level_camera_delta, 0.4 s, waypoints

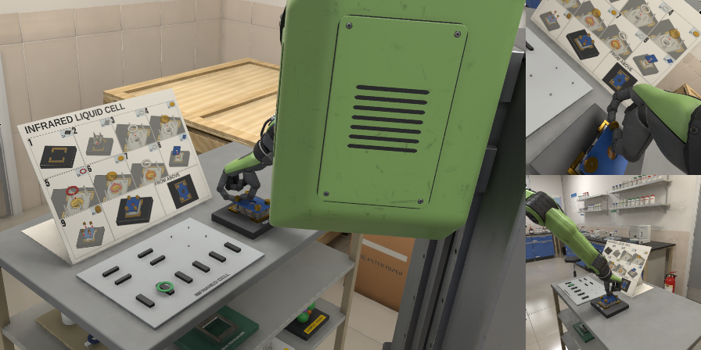R -18 612 1149, 1 100 -1, -90 1 43, 0, tips 9 37 107, 27 55 108, 7 45 69, -10 41 62. Base. Camera 658, 3 42 91, 100 -7 0

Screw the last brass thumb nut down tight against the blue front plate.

R500500500t508503498i494496497m500500500r500500500 B500500500
